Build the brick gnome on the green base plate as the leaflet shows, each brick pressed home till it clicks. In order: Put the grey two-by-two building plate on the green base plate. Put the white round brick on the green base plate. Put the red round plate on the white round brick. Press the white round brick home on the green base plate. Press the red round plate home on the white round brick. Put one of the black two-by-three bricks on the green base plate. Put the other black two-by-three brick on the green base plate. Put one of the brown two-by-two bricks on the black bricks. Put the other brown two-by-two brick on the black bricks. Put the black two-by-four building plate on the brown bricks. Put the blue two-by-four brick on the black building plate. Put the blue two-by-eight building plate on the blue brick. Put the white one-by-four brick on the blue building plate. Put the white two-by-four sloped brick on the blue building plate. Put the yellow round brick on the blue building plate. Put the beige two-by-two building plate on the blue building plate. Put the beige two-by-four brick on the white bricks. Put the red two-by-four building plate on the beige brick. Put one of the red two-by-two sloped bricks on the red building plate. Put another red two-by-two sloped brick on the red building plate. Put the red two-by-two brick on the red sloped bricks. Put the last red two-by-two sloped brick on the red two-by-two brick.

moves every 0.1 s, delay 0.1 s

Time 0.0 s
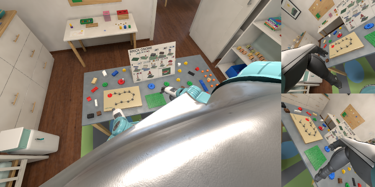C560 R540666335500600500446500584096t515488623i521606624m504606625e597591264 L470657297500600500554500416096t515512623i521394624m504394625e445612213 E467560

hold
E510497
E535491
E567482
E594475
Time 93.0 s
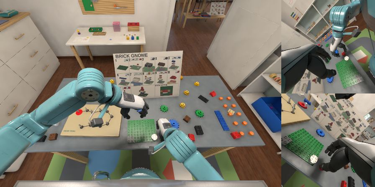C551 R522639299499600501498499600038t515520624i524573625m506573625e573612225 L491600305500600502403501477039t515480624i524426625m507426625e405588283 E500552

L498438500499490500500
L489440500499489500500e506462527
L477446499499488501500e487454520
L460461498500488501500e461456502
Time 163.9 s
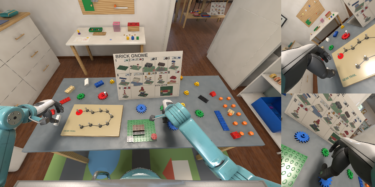C551 R531639326499600501518499598030t516515608i516578609m506543575e573611247 L396624316500600500513500401038t515479624i524426625m506426625e396603226 E500552

R556503528500517499500t500501499i500499498
R556502529500517500500i500499499e513493513
R556502529500517500500i500499500e512492516
R556503528500517499500t501500500e509491517
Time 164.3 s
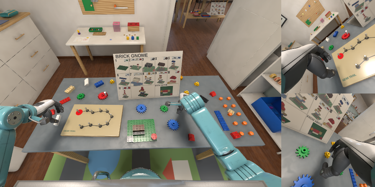C551 R555640338499600501542499591027t516518607i516576607m506543574e578608251 L396624316500600500513500401038t515479624i524426625m506426625e396603226 E500552

R555503528500516499500e508490518
R555502528501515499500
R555503528501514499500
R556504528500513499500
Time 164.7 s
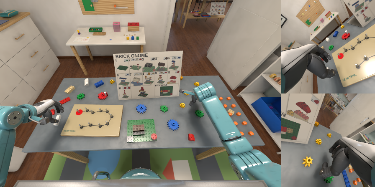C551 R579641350500600501562499578026t516518607i516575608m506543574e582604259 L396624316500600500513500401038t515479624i524426625m506426625e396603226 E500552

R553507527500511500500
R548513525500509500500
R535519518500506499500
R518522509501503499500
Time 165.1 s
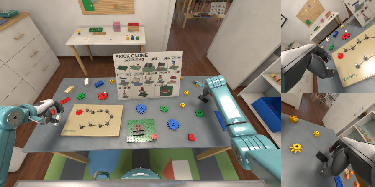C551 R601645361500600500574500567026t517518607i516575608m506543574e584597270 L396624316500600500513500401038t515479624i524426625m506426625e396603226 E500552

R504519502
R499510500
hold
hold
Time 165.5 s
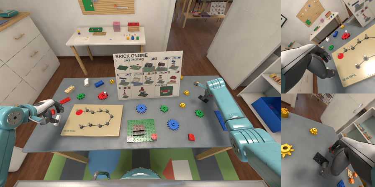C551 R606652363500600500576500565026t517518607i516575608m506543574e583596273 L396624316500600500513500401038t515479624i524426625m506426625e396603226 E500552

R500500500
R500505500
R500515500
R499521500
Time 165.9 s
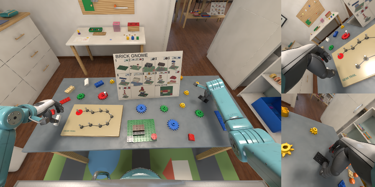C551 R606653363501600501576499565026t517518607i516575608m506543574e583596273 L396624316500600500513500401038t515479624i524426625m506426625e396603226 E500552

R499521500500501500500
R499516500
hold
hold
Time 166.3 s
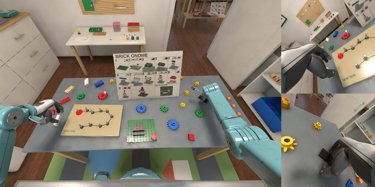C551 R606661363501600500577499564026t516518606i516575607m506543574e580595275 L396624316500600500513500401038t515479624i524426625m506426625e396603226 E500552

hold
Rt500505500i500495500
hold
hold
Ri500495500
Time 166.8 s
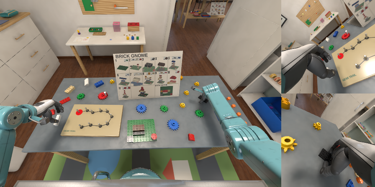C551 R606661363501600501577499564020t516522606i517571607m506543574e580595275 L396624316500600500513500401038t515479624i524426625m506426625e396603226 E500552

hold
Rt501501500i501495500
Rt500499500i500500501
Rt500501499i500499499
Rt500504499i500497499m500500497
Rt501505498i501496498
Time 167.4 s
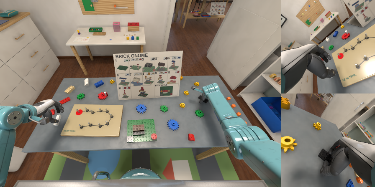C551 R606661363501600501577499564018t517523606i517567607m506543574e580595275 L396624316500600500513500401038t515479624i524426625m506426625e396603226 E500552

Rm500500497
Rt500505499i501494498m500500497
Rm500500497
Rm500500497
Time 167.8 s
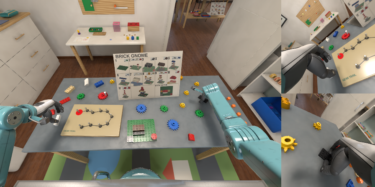C551 R606661363501600501577499564016t517525606i518567607m506544570e580595275 L396624316500600500513500401038t515479624i524426625m506426625e396603226 E500552

Ri501493498m500500497
R501496500
R501487500m500500497
R498475499500499500500
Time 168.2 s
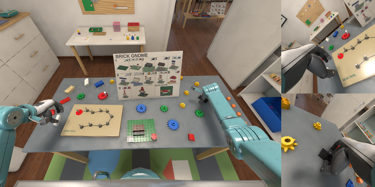C551 R606660363501600500577499564015t517525607i517567608m506544566e580596275 L396624316500600500513500401038t515479624i524426625m506426625e396603226 E500552

R494465497500498500500
R485464492500496500500m500501498e511505486
R470470485499494500500
R458480479499492500500
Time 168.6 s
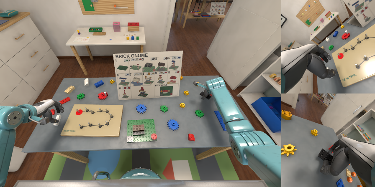C551 R603647361501600501575499566016t517525607i517567608m506544564e584597271 L396624316500600500513500401038t515479624i524426625m506426625e396603226 E500552

R452490477500490500500
R451496476500489500500
R451498476499488500500
R450498476499487501500
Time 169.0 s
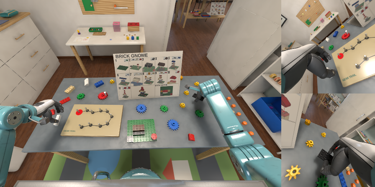C551 R584641352501600501565498576016t517525607i517567608m506545563e582603261 L396624316500600500513500401038t515479624i524426625m506426625e396603226 E500552

R450498476499487501500
R451499476499487500500e494507486
R451499477499486500500
R451498476500486501500
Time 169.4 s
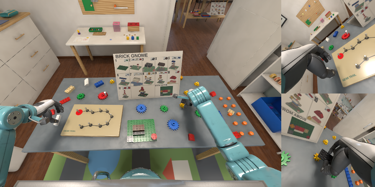C551 R563640342501600501550499587016t517525607i517567608m506545563e579607254 L396624316500600500513500401038t515479624i524426625m506426625e396603226 E500552

R451498476500486501500
R451498476499486500500
R451498477499487500500
R451498476500487500500e487504496
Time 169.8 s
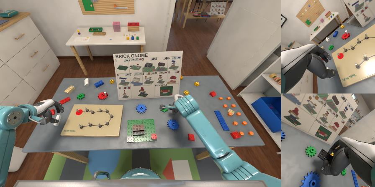C551 R542640333501600501531499595016t517525607i517567608m506545563e574610250 L396624316500600500513500401038t515479624i524426625m506426625e396603226 E500552

R451498476500487500500
R452498476499488501500
R451498477499489501500e488501505
R451499476500489500500e488500508
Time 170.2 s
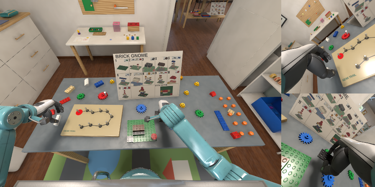C551 R521638323500600501513499599016t517525607i517567608m506545563e567612248 L396624316500600500513500401038t515479624i524426625m506426625e396603226 E500552

R453500476500490500500e481501504
R455504478499492500500e476503498
R461509481499494500500e478502496
R472516486
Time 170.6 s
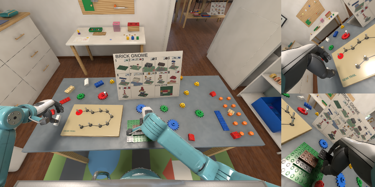C551 R501639313501600501499499600016t517525607i517567608m506545563e560612250 L396624316500600500513500401038t515479624i524426625m506426625e396603226 E500552

R487519493500499501500
R497516498
R501508500
hold
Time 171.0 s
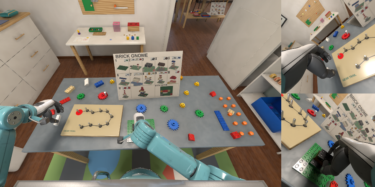C551 R494646309500600500496500600016t517525607i517567608m506545563e556613247 L396624316500600500513500401038t515479624i524426625m506426625e396603226 E500552

hold
R499501501
R498502501500499500500
R499502501
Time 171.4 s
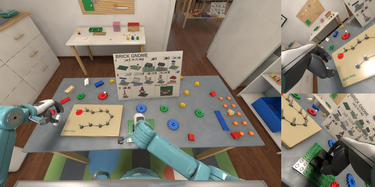C551 R493646310500600500496500600016t517525607i517567608m506545563e556613247 L396624316500600500513500401038t515479624i524426625m506426625e396603226 E500552

hold
hold
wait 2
R500502500
R500503500
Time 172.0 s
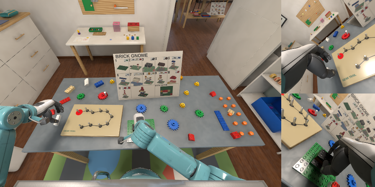C551 R493647310500600500495500600016t517525607i517567608m506545563e556613247 L396624316500600500513500401038t515479624i524426625m506426625e396603226 E500552

R500504500
R500504500
R500504500
R500504501
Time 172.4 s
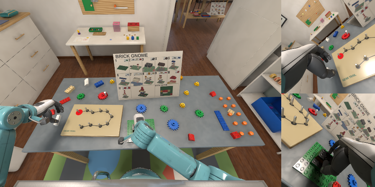C551 R493648310500600500495500600016t517525607i517567608m506545563e557613247 L396624316500600500513500401038t515479624i524426625m506426625e396603226 E500552

R501503502
hold
hold
hold
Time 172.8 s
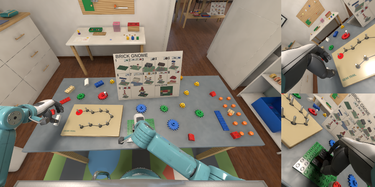C551 R493648310500600500495500600016t517525607i517567608m506545563e557613247 L396624316500600500513500401038t515479624i524426625m506426625e396603226 E500552

hold
R500500500t499502499i500497499
Rt500501500i500499500
R500500499t500499500i500501500
Rt500498500i500502500
R500500500t500497501i500502500
R500499500t500496500i500503500
R500494500t499496500i499506500m500499504
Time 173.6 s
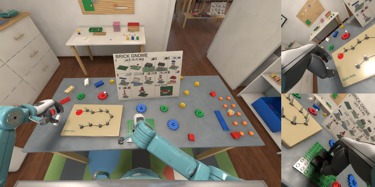C551 R493648310500600500495500600019t517523607i517569608m506545563e557613247 L396624316500600500513500401038t515479624i524426625m506426625e396603226 E500552

R500490500t500504499i500496500m500499512
R500492501
R501498501
Rt501503500i501494500
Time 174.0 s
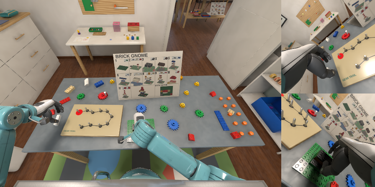C551 R493645310500600500495500600017t517524607i517568608m506543573e556613247 L396624316500600500513500401038t515479624i524426625m506426625e396603226 E500552

R501501501t501503500i501495500
R501501501i501495500
Rt500503500i500494500
R500501500t500503500i500495500
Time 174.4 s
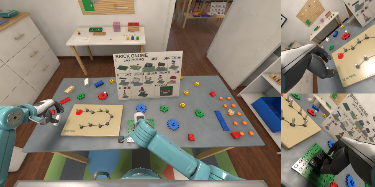C551 R494646310500600500495500600010t518528606i518562608m506544574e556613248 L396624316500600500513500401038t515479624i524426625m506426625e396603226 E500552

Rt500504500
Rt500504500
Rt500504500
Rt500504500
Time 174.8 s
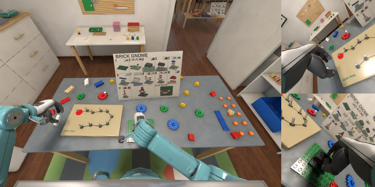C551 R494646310500600500495500600003t518532607i518558608m506544574e557613247 L396624316500600500513500401038t515479624i524426625m506426625e396603226 E500552

Rt500504500
R500503499t500500499i500497499m500500499
R501506499t500501498i501496498m500500497
R501508498i501496498
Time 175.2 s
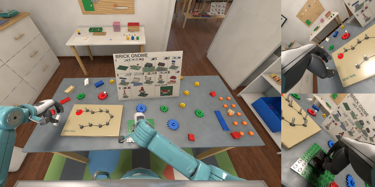C551 R494646310500600501495499600000t518536606i518557608m506543574e557613247 L396624316500600500513500401038t515479624i524426625m506426625e396603226 E500552

R502510498m500500497
R501512498m500500497
R502514497499500500500t500500501m500500497
R502515496m500500497
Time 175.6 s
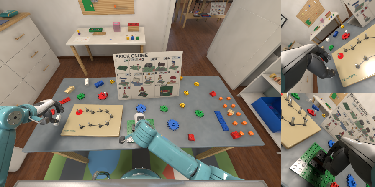C551 R494647311500600501495499600000t518537603i519554605m506544570e557613247 L396624316500600500513500401038t515479624i524426625m506426625e396603226 E500552

R501516496
R502517496m500500497
R502516496
hold
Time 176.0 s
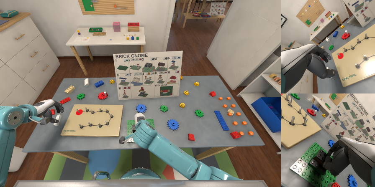C551 R494648311499600502495498600000t517538602i519554604m507544567e557613247 L396624316500600500513500401038t515479624i524426625m506426625e396603226 E500552

Rm500501499
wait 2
R500498500499500499500
R500495499500499500500t500498504i499501503m500500502
R500487500t500497503i499504503m500501504
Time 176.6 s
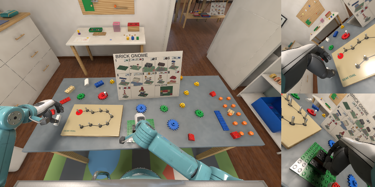C551 R494647311499600501495499600000t518538603i519554605m507545565e557613247 L396624316500600500513500401038t515479624i524426625m506426625e396603226 E500552

R504479499t500497502i499506502m500499505
R517472501500501500500m500500504
R534472502
R549479502500502500500m500500502e535497498
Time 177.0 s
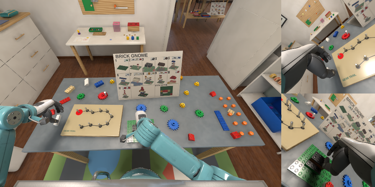C551 R497639311498600502495498600002t517535606i518559608m507544570e559613247 L397624316500600500513500401038t515479624i524426625m506426625e396603226 E500552

R557487502500503499500m500500502e543494494
R560492503499504499500m500500502e546491491
R561492503499504500500m500500502
R561493502499504500500
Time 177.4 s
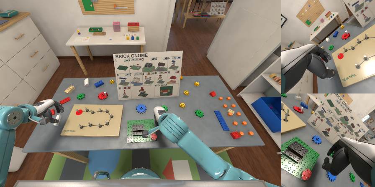C551 R520633311499600502499498600003t517534607i518560608m507544572e575611244 L396624316500600500513500401038t515479624i524426625m506426625e396603226 E500552

R561493502500505499500
R561493503500505499500m500499501
R561493503499505499500
R561493503499504499500
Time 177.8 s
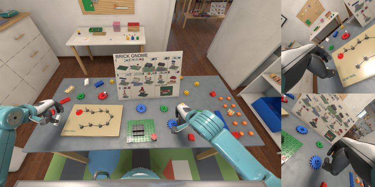C551 R546630312499600501505499600003t517534607i518560608m507544574e595604237 L396624316500600500513500401038t515479624i524426625m506426625e396603226 E500552

R561493502499504499500e542466482
R561493502500504500500e539462482
R560493503500504500500
R557493503500504499500
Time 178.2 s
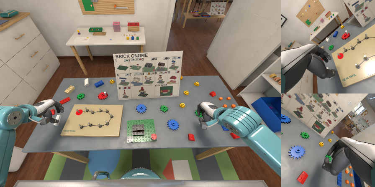C551 R572627312499600500511500599003t517534607i518560608m507543574e612589229 L396624316500600500513500401038t515479624i524426625m506426625e396603226 E500552

R552494502500503499500
R540496501
R528497501500501500500
R515498501
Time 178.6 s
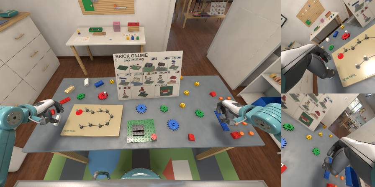C551 R593624313500600500515500599003t517534607i518560608m507543574e621576222 L396624316500600500513500401038t515479624i524426625m506426625e396603226 E500552

hold
hold
hold
B504500500
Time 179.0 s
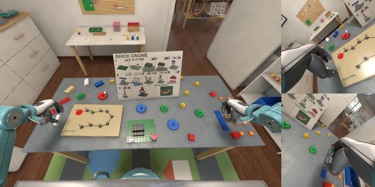C551 R597623313500600500516500599003t517534607i518560608m507543574e621575221 L396624316500600500513500401038t515479624i524426625m506426625e396603226 E500552

B517500500
B533500500
B544499500
B547499500
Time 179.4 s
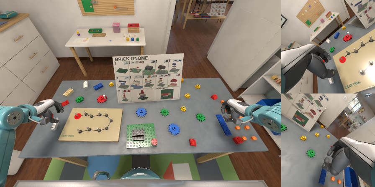C551 R597623313500600500516500599003t517534607i518560608m507543574e621575219 L396624316500600500513500401038t515479624i524426625m506426625e396603223 E500552

B541500500
B528500500
hold
hold
